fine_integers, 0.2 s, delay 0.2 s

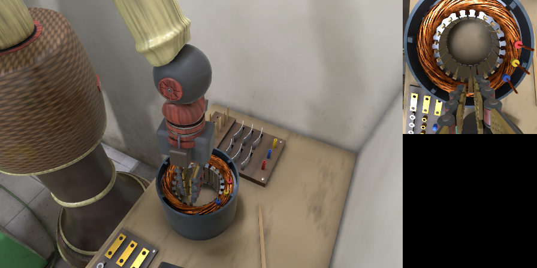R 375 -425 177, -6 -8 -100, 85 -53 -1, 11. Camera 335 -710 684, 16 63 -76, 95 -29 -4
37478,-42529,17735,27118,15060,-1383,1115

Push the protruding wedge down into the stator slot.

37629,-41590,17817,27449,15235,84,15
